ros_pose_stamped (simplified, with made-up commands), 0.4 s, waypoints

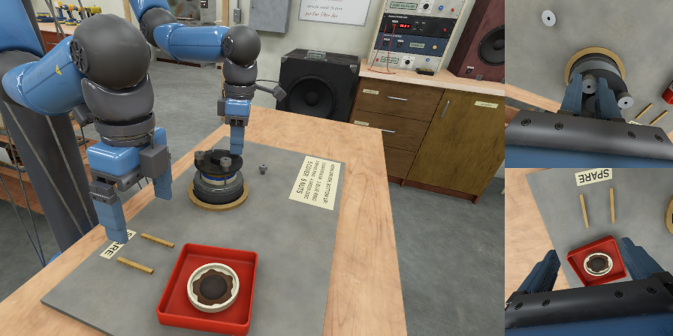R 450 -386 1005, 0 0 -100, 15 99 0, 94. L 530 -99 987, 0 0 -100, 13 -99 0, 23. Base. Camera 655 -673 1287, -12 84 -52, 98 18 7
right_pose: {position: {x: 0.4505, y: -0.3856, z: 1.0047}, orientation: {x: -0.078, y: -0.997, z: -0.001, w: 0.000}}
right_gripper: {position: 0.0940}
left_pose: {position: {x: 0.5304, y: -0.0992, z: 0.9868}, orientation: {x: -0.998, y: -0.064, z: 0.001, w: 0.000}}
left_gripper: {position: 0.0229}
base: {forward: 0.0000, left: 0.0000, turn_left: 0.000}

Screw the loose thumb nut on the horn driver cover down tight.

right_pose: {position: {x: 0.4502, y: -0.3856, z: 1.0043}, orientation: {x: -0.081, y: -0.997, z: 0.001, w: 0.001}}
left_pose: {position: {x: 0.5307, y: -0.0993, z: 0.9867}, orientation: {x: -0.998, y: -0.060, z: 0.001, w: 0.000}}
left_gripper: {position: 0.0349}
base: {forward: -0.0003, left: 0.0007, turn_left: 0.000}
